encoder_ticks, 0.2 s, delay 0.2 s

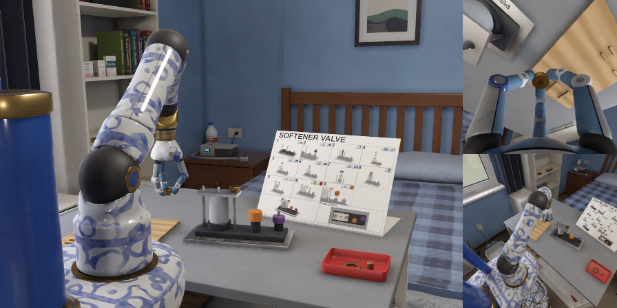R joints -1 43 30 85 -24 58 -73, 553 191 140, 0 0 -100, -35 94 0, 24, tips 0 -19 146, 18 10 146, -17 10 146. Torso joints 565. Base. Camera -644 -573 510, 89 42 -19, 42 -91 -2
2034,2533,2394,3019,1780,2712,1216,24,0,-19,146,18,10,146,-17,10,146,565,0,0,2048

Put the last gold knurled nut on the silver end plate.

2169,2539,2535,2994,1697,2796,617,9,0,-3,138,-3,0,134,2,-3,135,565,0,0,2048
